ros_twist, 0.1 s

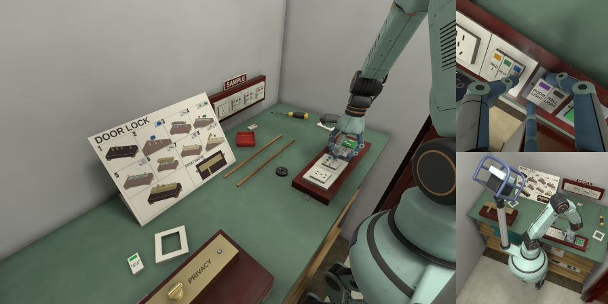R 263 -207 58, -2 19 -98, 11 -98 -19, 54, tips 0 -33 146, 32 16 146, -32 16 146. Base. Camera 27 482 547, 65 -47 -60, -63 -78 -6

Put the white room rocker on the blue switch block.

twist: {linear: {x: -0.001, y: 0.007, z: 0.013}, angular: {x: 0.00, y: 0.00, z: 0.00}}
gripper: {position: 0.065}
thumb: {thumb_x: 0.000, thumb_y: 0.000, thumb_z: 0.000}
index: {index_x: 0.000, index_y: 0.000, index_z: 0.000}
middle: {middle_x: 0.000, middle_y: 0.000, middle_z: 0.000}
cmd_vel: {linear: {x: 0.000, y: 0.000}, angular: {z: 0.00}}
